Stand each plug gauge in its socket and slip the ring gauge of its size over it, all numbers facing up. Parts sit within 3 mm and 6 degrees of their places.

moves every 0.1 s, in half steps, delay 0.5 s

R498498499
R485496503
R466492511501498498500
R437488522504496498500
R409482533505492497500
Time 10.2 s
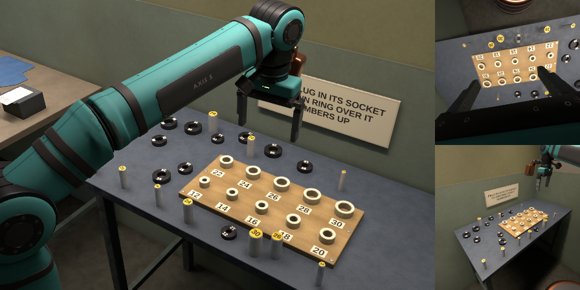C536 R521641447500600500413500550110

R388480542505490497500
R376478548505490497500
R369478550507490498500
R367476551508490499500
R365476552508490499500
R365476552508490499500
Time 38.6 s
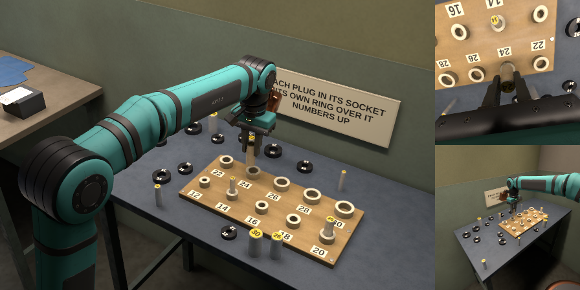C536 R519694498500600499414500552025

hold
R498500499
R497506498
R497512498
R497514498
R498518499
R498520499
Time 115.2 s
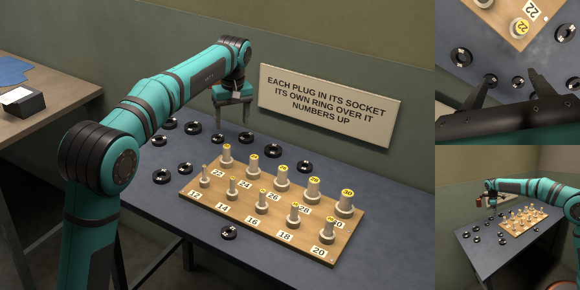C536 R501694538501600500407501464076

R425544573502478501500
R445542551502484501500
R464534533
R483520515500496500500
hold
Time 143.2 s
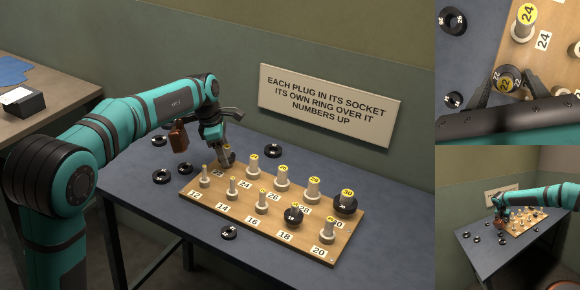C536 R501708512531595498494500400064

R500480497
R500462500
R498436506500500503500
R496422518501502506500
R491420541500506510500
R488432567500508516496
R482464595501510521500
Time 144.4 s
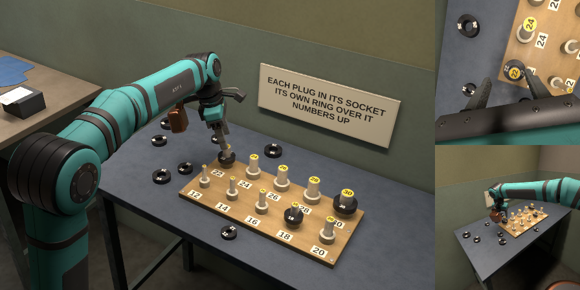C536 R500692520525597498491500400060

R487572566505508517500
R491554544
R496532522502502507500
R497514508
hold
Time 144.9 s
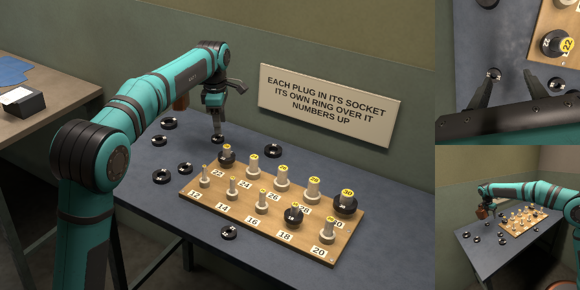C536 R496702543507600499481500402060

R498498499500500500500
hold
hold
R500508497
R500518497
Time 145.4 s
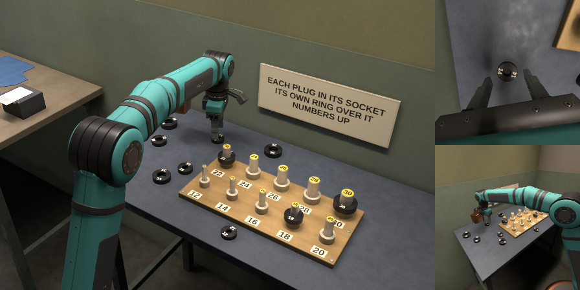C536 R494711551500600500479500402060

R500528497
R501532498500500500495
R501526498
R501516498500500500495
R500506497
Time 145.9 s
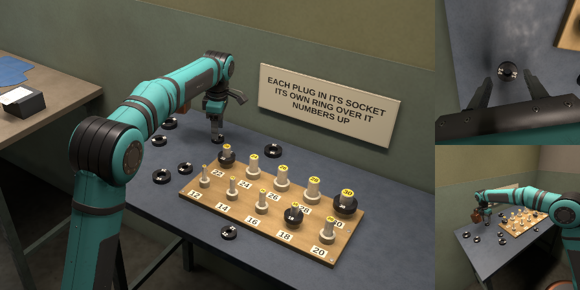C536 R494712551500600500479500402060

hold
R500498497500500500495
hold
R498498499500500500495
hold
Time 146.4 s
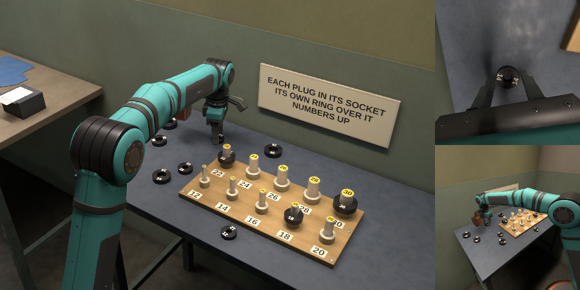C536 R494718551500600500479500402050

R498498499502500501495
hold
R501498498
R501498498501500498500
hold
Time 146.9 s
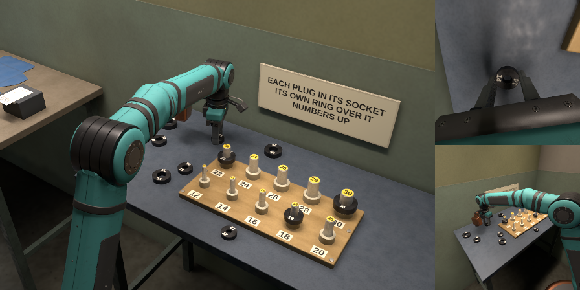C536 R494718551500600500479500402042

hold
R500498497500500500500
hold
hold
R501482496
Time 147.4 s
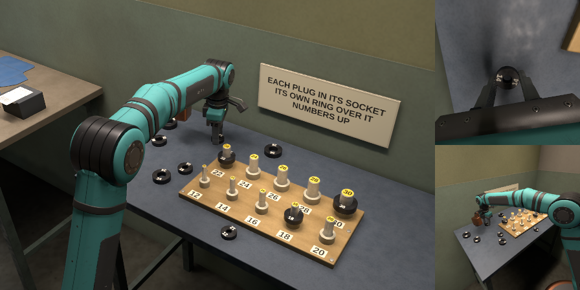C536 R494718551500600500479500402042

R500466490
R503442474500498500500
R503424457
R508412435500496500500
R510406419500496500500
R514408404500494500500
R514414397500494500500
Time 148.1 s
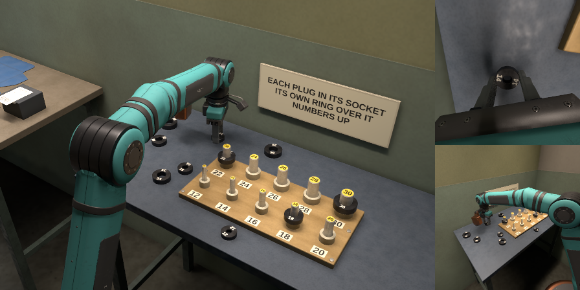C536 R495714550500600500479500402042

R515430390500494500500
R516448383500494500500
R517468374500494500500
R517482368500492500500
R518492364498492499500
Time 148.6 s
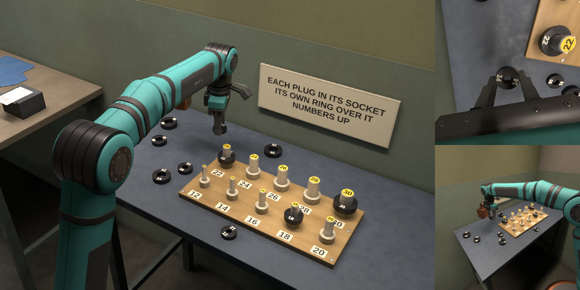C536 R497696534500600500482500402042

R518496364498492499500
R518498364498492499500
R517498368
R515504380500494500500
R512510397500494500500
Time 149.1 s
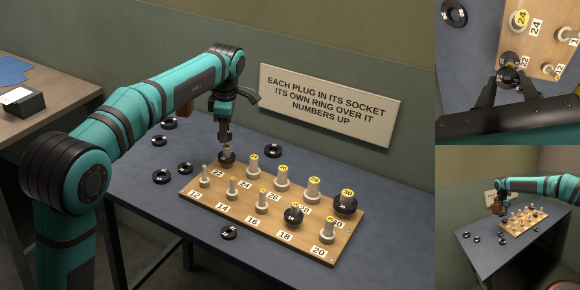C536 R500690508500600501487501401042

R508516425
R505518451
R501512476
hold
hold
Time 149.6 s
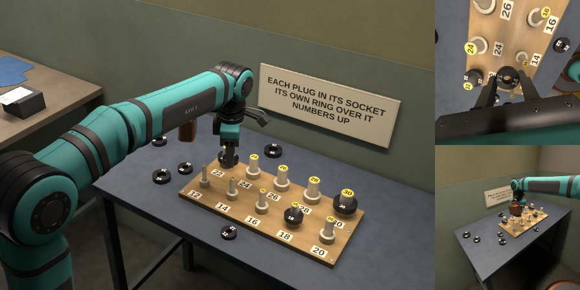C536 R504691482500600501492501400042

hold
hold
hold
R498498499
hold
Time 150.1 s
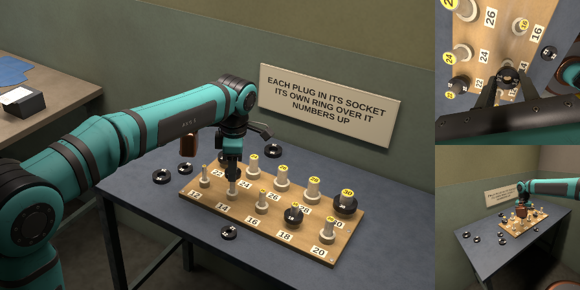C536 R504694476500600501493501400042

hold
R498502499
R498506499
R498512499
R498516499
R498522499
R498528499
R498536499
R500542500
R498546499
R498542499
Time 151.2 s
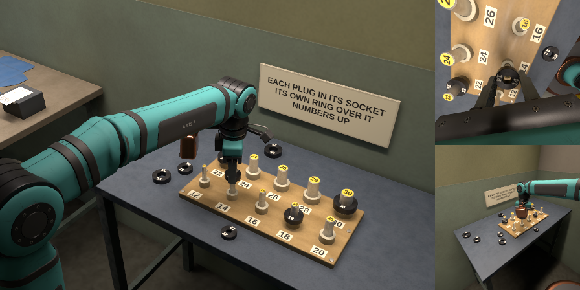C536 R504696476500600501493501400042

R498532499
R498522499
hold
hold
hold
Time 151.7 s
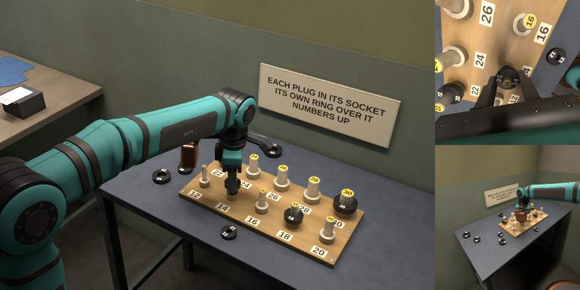C536 R504704477500600500493500400042

R498504499500500500514
hold
hold
hold
hold
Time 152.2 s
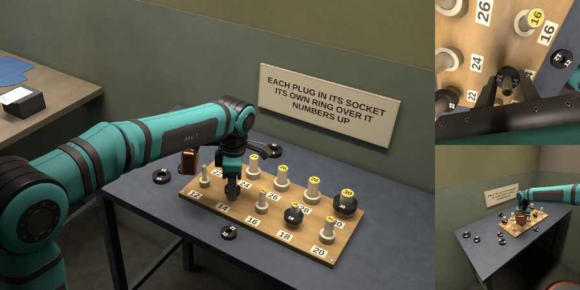C536 R504708476500600500493500400042

hold
R498482499
R497464500
R496438505
R492422514500504500500
R481418531500508500500
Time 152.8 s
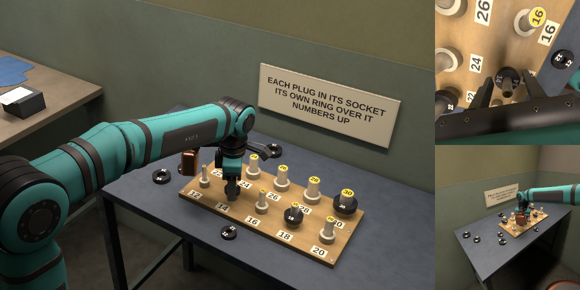C536 R504709476500600500493500400056

R469426552500514500500
R456448580500520500500
R445468599500526500519
R438488614500528500500
R435496619500530500500
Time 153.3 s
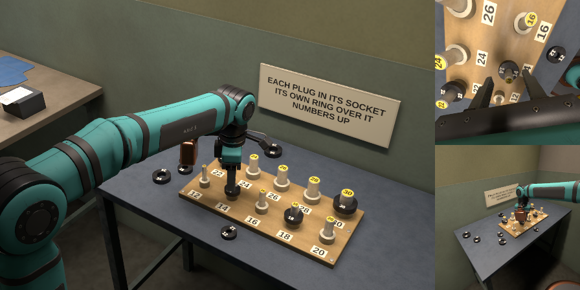C536 R503697478500600500492500400056

R434504621502532501500
R434510621502532501500
R434518621502532501500
R434524621502530501500
R435528619503530500500
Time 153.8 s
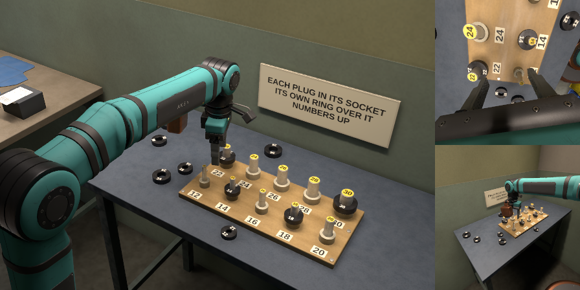C536 R493691498500600499474500403075

R435530619503530500500
R435530619500532500500
R435530619500532500500
R436530620502530501500
R438528619503530500500
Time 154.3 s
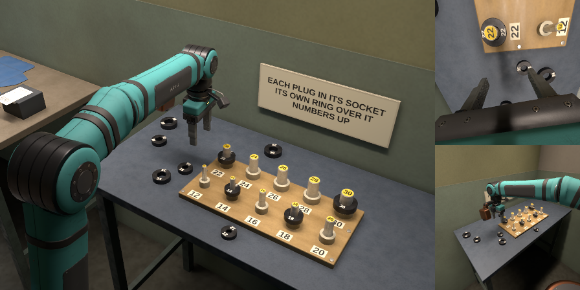C536 R479694524500600500453500412075

R438528619503530500500
R436528618502530501500
R441532608502528501500
R449532595502524501500
R461532569502518501500
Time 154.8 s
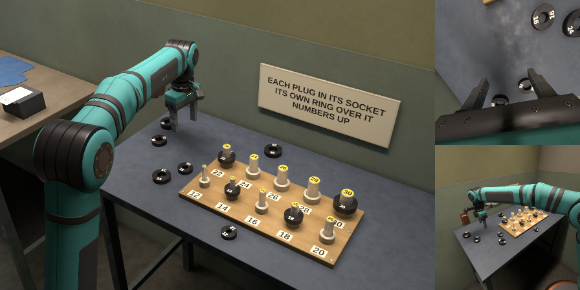C536 R466701549500600500435500424075

R475526544502512501500
R488516521
R494506508
hold
hold
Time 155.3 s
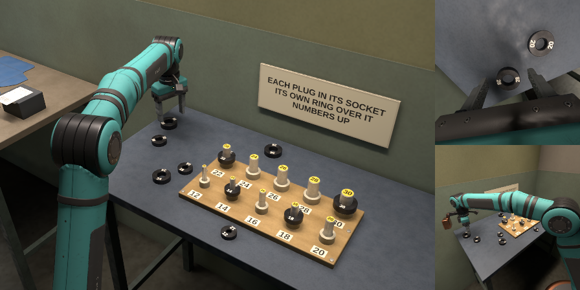C536 R455708571500600500421500438075

hold
hold
hold
R502496497
R504496495
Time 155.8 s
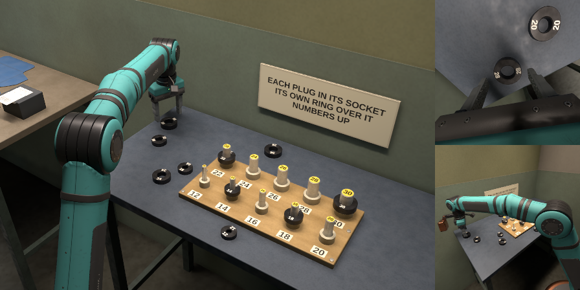C536 R453710574500600500420500440075

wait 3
R500508497
R498520496
R498534496500502500500
R499538494500502500495
R501532496
R501518498500500500495
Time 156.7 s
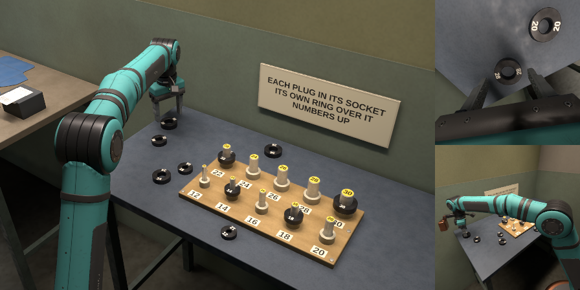C536 R453710573500600500420500440075

R501506498500500500495
R501500498500500500495
R500498497500500500495
R500498497500500500495
R500498497500500500495
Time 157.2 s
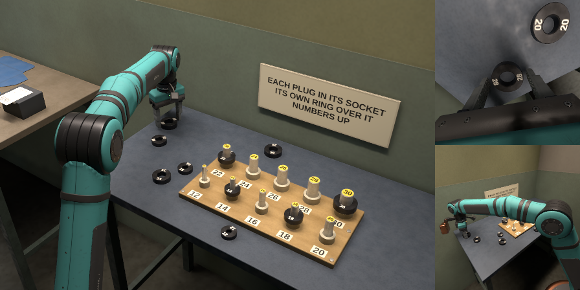C536 R453717573500600500419500441068

R500498497500500500495
R501498498500500500495
hold
hold
hold
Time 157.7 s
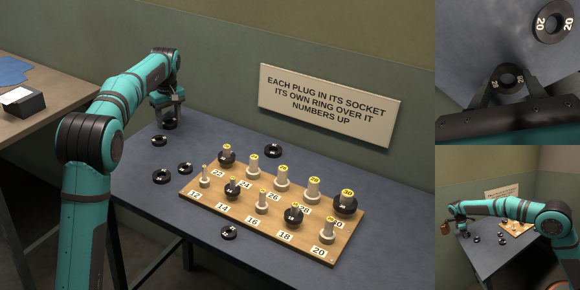C536 R453718573500600500419500441056

R503484492
R509468489500498500500
R523446474
R539432460501496498500
R561430441501494498500
R579436425500492500500
R593444413500492500500
R598452407500490500500
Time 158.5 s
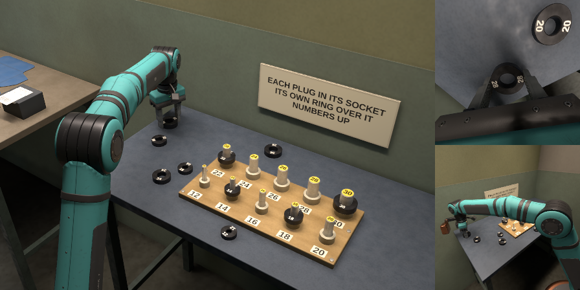C536 R454715572500600500420500440056

R600454405500490500500
R599456402500490500500
R601456404500490500500
R601456404500492500500
R600458405498490499500
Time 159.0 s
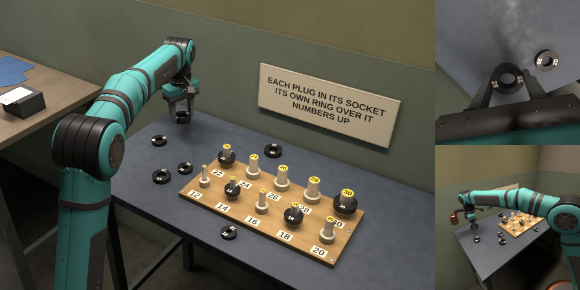C536 R470703558500600500423500436056

R600458405498490499500
R601464404498490499500
R602472402500492500500
R602480402500490500500
R602488402500490500500
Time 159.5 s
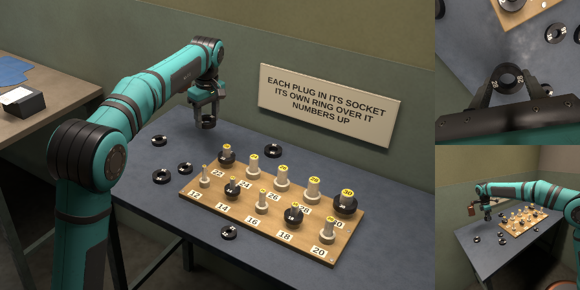C536 R490695538500600500428500431056

R602492402498490499500
R603496400498490499500
R603496400498490499500
R603496400500490497500
R603496400501490498500
